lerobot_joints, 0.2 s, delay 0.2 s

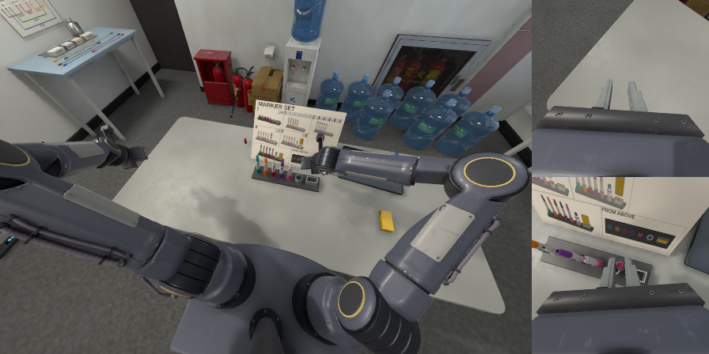R joints 17 54 46 106 77 -43 68, 557 -46 144, 54 20 -82, 35 -94 0, 14. L joints 85 16 33 103 -8 13 157, 370 626 206, 52 33 -79, 54 -84 0, 26. Torso joints 499. Base. Head 14 56. Camera 41 19 760, 54 13 -83, 24 -97 0
{"right_j1.pos": 17.2, "right_j2.pos": 54.2, "right_j3.pos": 46.1, "right_j4.pos": 105.9, "right_j5.pos": 77.1, "right_j6.pos": -43.4, "right_j7.pos": 67.8, "right_grip.pos": 13, "left_j1.pos": 85.2, "left_j2.pos": 16.0, "left_j3.pos": 33.3, "left_j4.pos": 102.6, "left_j5.pos": -8.0, "left_j6.pos": 13.1, "left_j7.pos": 156.5, "left_grip.pos": 24, "t1.pos": 498.7, "forward.pos": 0.0, "left.pos": 0.0, "turn_left.pos": 0.0, "pan.pos": 14.0, "tilt.pos": 56.0}

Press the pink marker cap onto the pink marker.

{"right_j1.pos": 4.9, "right_j2.pos": 57.1, "right_j3.pos": 47.1, "right_j4.pos": 106.3, "right_j5.pos": 75.8, "right_j6.pos": -56.4, "right_j7.pos": 85.9, "right_grip.pos": 0, "left_j1.pos": 85.2, "left_j2.pos": 16.0, "left_j3.pos": 33.3, "left_j4.pos": 102.6, "left_j5.pos": -8.0, "left_j6.pos": 13.1, "left_j7.pos": 156.5, "left_grip.pos": 24, "t1.pos": 499.0, "forward.pos": -0.1, "left.pos": 0.1, "turn_left.pos": 0.0, "pan.pos": 13.9, "tilt.pos": 55.9}
